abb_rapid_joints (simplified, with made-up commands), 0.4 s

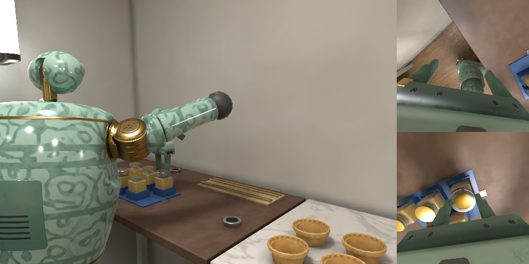R joints 133 58 -124 124 128 -92 136, 419 -266 105, 0 -1 -100, -75 -66 0, 56. L joints 92 48 -65 107 144 -140 113, 481 236 154, 0 -1 -100, 0 -100 1, 110. Torso joints 270. Base. Camera -772 -491 435, 99 7 -14, 6 -100 -2
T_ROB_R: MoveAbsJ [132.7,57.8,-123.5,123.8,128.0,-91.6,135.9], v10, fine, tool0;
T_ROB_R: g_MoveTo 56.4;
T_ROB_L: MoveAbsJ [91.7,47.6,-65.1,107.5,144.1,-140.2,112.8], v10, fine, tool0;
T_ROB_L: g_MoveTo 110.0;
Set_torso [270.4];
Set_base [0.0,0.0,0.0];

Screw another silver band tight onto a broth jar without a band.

T_ROB_R: MoveAbsJ [132.7,58.0,-123.4,123.8,127.7,-91.2,136.1], v10, fine, tool0;
T_ROB_R: g_MoveTo 72.4;
Set_base [0.1,-0.1,0.0];
